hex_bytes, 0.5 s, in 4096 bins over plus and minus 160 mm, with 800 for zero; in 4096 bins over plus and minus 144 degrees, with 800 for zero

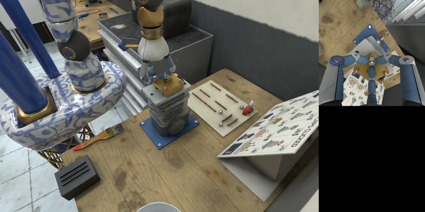R -30 363 466, -1 100 1, 59 0 81, 21, tips 0 -18 133, 16 9 133, -16 9 133. Base. Camera 622, -3 73 68, 100 4 0

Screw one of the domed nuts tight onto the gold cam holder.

800800800800800817ED88008438007C47D67FF83F7D97FF800800800
